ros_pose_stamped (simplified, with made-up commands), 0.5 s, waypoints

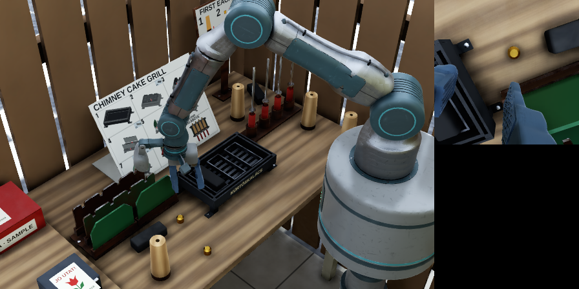R 576 101 109, 0 -1 -100, 88 48 0, 56. Base. Camera -3 1202 1325, 29 -70 -65, -92 -38 0
pose: {position: {x: 0.5764, y: 0.1005, z: 0.1091}, orientation: {x: 0.510, y: 0.860, z: -0.003, w: 0.002}}
gripper: {position: 0.0561}
base: {forward: 0.0000, left: 0.0000, turn_left: 0.000}

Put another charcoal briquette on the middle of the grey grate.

pose: {position: {x: 0.6124, y: 0.1808, z: 0.1061}, orientation: {x: 0.732, y: 0.681, z: -0.001, w: 0.001}}
